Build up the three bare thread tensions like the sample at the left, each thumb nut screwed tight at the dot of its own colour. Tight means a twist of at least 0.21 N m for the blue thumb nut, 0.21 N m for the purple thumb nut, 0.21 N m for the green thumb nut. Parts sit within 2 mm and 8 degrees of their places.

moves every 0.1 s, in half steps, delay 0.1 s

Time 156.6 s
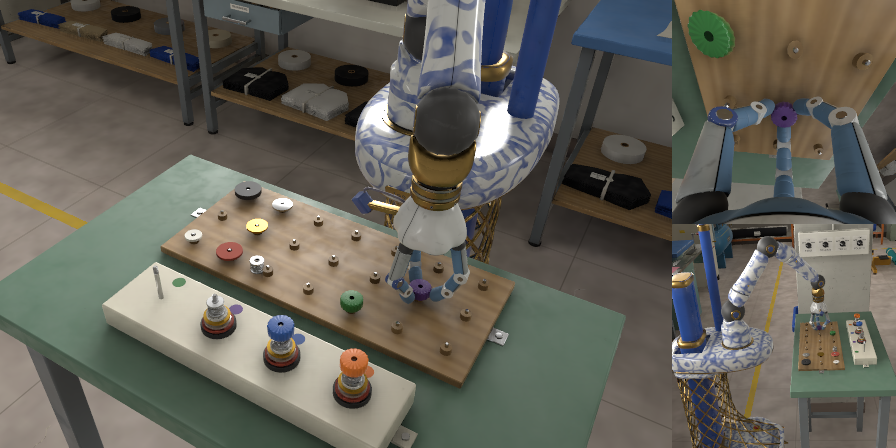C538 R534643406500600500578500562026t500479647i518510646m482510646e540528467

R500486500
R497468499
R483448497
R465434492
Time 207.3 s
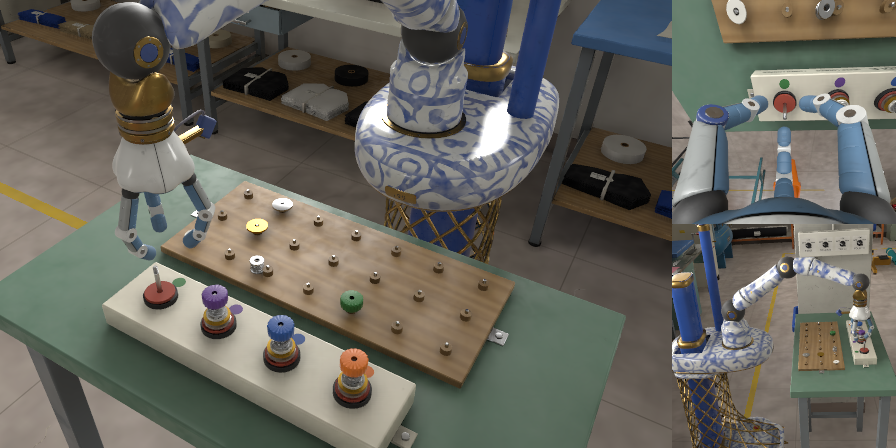C538 R453621404500600499547500412042t500471647i525514646m475515647e511543459

R559512592
R559516592
R559518592
R557518592
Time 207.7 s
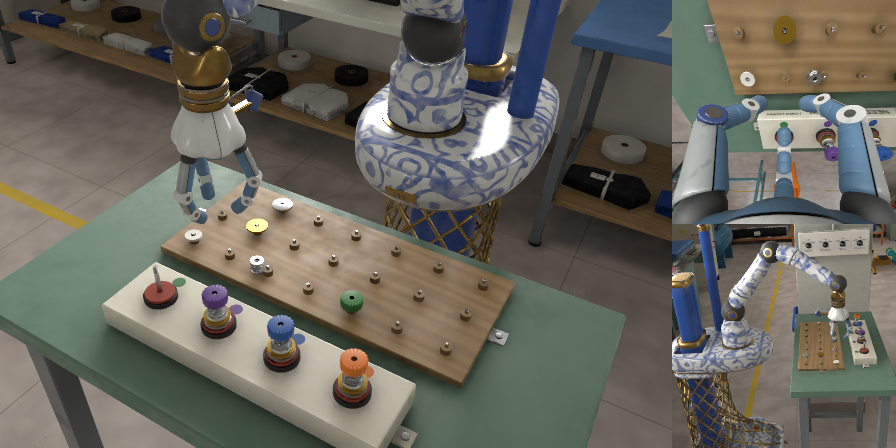C538 R465623424499600499547499412042t500471647i525514646m475515647e522527473

R558522590
R556528586
R549534576
R538536562
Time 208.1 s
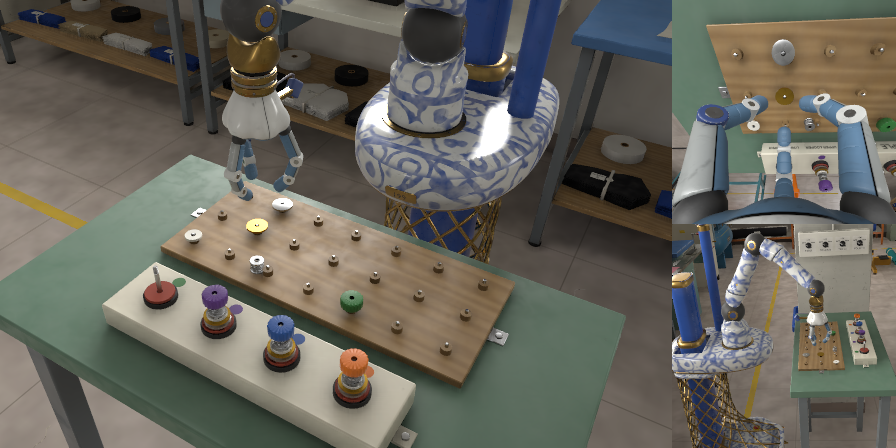C538 R478628444499600499547500412042t500471647i525514646m475515647e529519487

R522532538
R511524519
R505514506
R501504502
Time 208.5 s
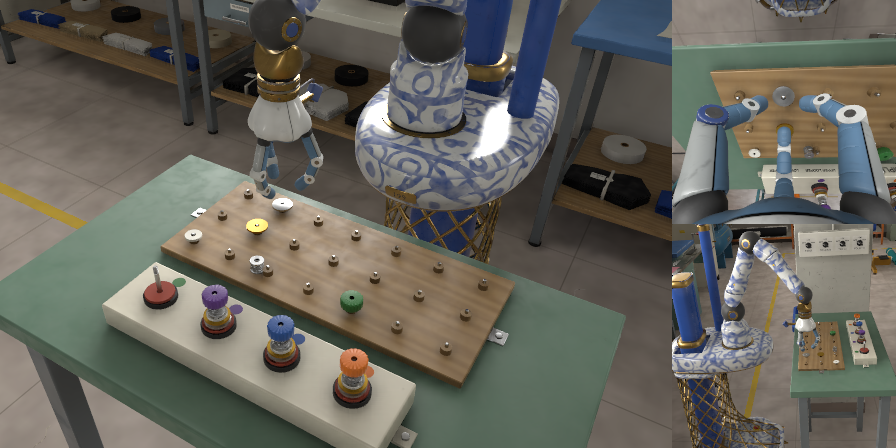C538 R483635454499600500547500412042t500471647i525514646m475515647e530517491

hold
hold
hold
R499508498
R499518498
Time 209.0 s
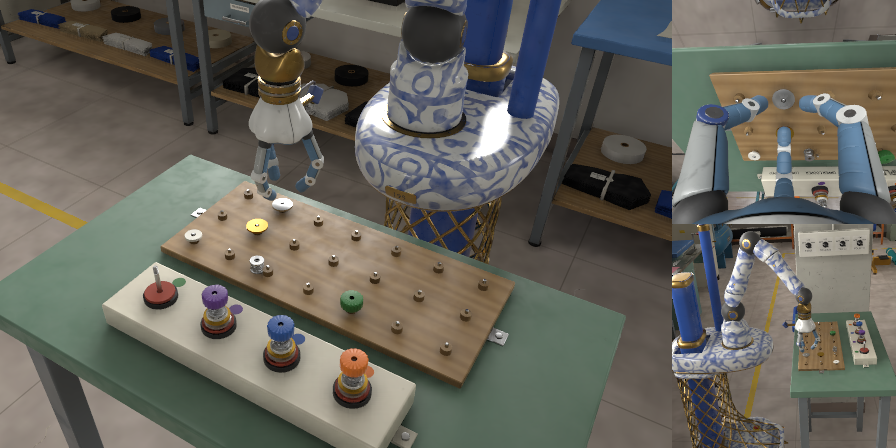C538 R484635454500600500547500412042t500471647i525514646m475515647e530517490

R500524500e497508479
R501524502
R500520500
R499514498t500503500i498499500m502498500
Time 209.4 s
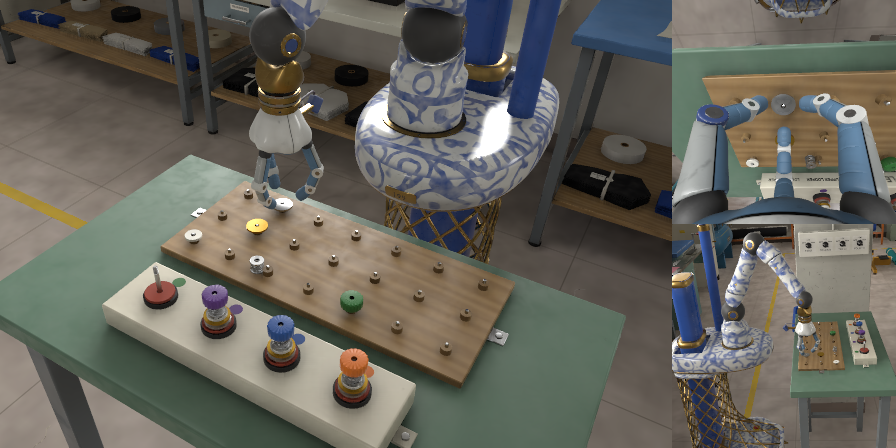C538 R484640454500600500547500412042t500471647i525514646m475515647e529519487

R500510500t500503499i497499499m503498499
R500506500t500507498i491495497m510494497
R500502500t500501500i499499500m502499500
Rt500505499i494496498m506496498
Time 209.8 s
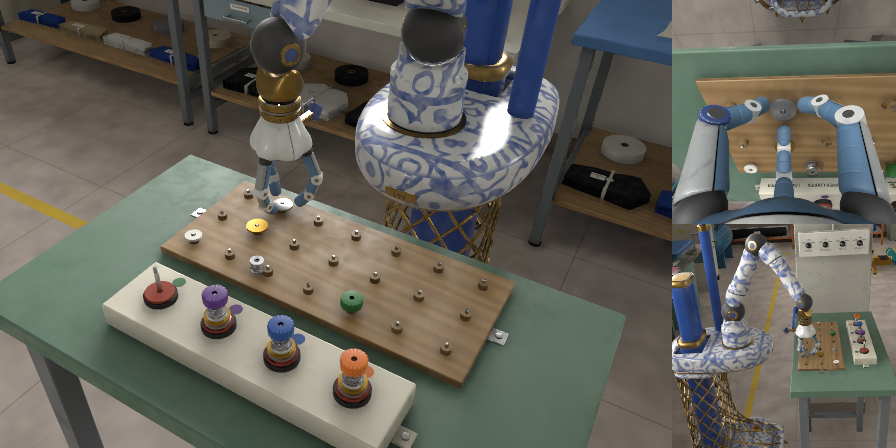C538 R483643454500600500547500412034t500475646i521512645m479512646e528520485

Rt500499502i502501502m499501502
Rt500503501i499500501m502499501
Rt500503501i499500502
Rt500505500i497498501m504498501
Rt500505500i496498500m504498500
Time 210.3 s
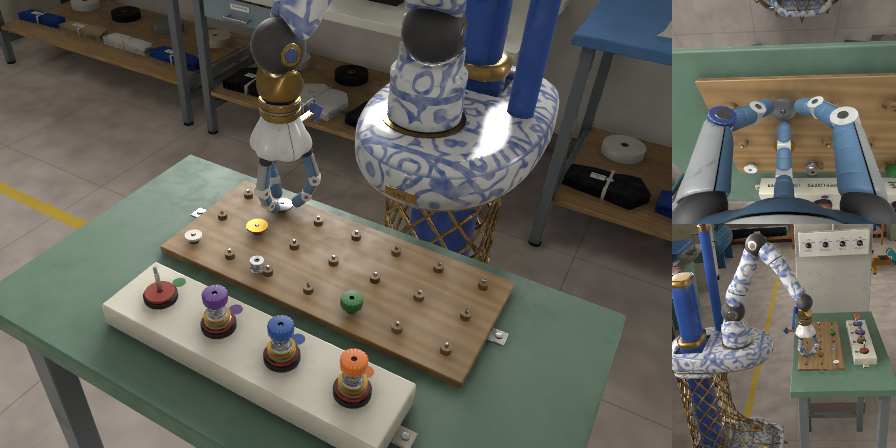C538 R483643454500600500547500412026t500479647i519511647m482510646e528520485

Rt500505500i495497500m504497500
Rt500505500i495497500m505497500
Rt500505500i496497500
Rt500502499i498499499m502499499
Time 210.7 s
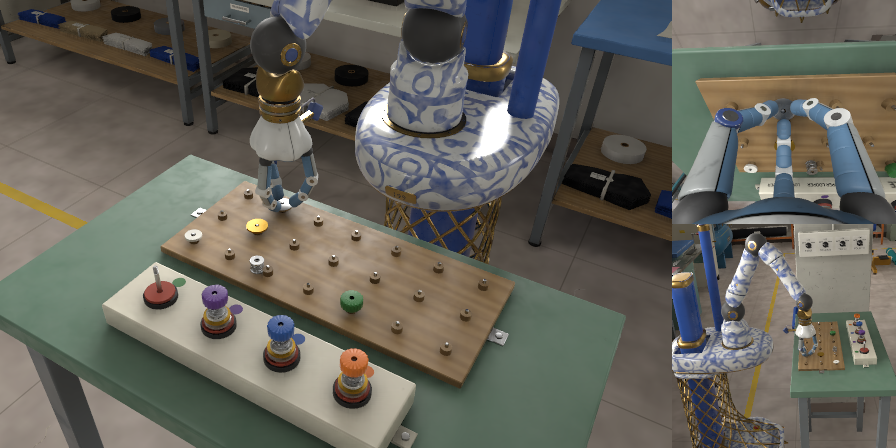C538 R483642454500600500547500412018t500484647i515509648m485508648e528520485

Rt500507496i491495495m509495495
Rt500512493i484491490m516491490
Rt500516492i479488487m521488487
Rt500516492
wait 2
R500488500
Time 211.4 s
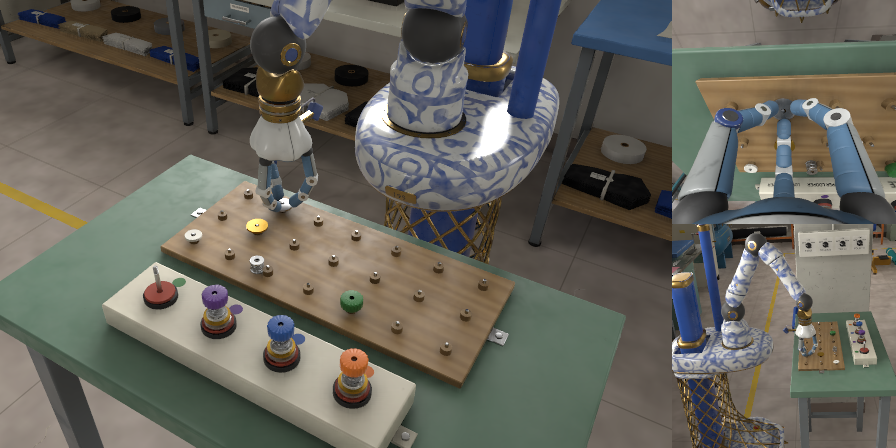C538 R483642454500600500547500412017t500484647i515509647m486508648e528520485

R499472498
R490450485
R480436467
R466442447
